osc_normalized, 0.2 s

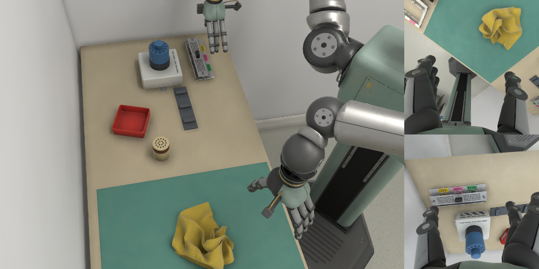R 28 -671 162, 3 4 -100, 58 82 5, 126, tips 0 -76 145, 23 103 129, 0 74 147, -23 103 129. L 479 -80 274, 0 0 -100, 0 -100 0, 126, tips 0 76 145, 23 -74 147, 0 -74 147, -23 -74 147. Base. Camera 909 22 1101, -45 -36 -81, -67 74 4

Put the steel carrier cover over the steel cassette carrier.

done
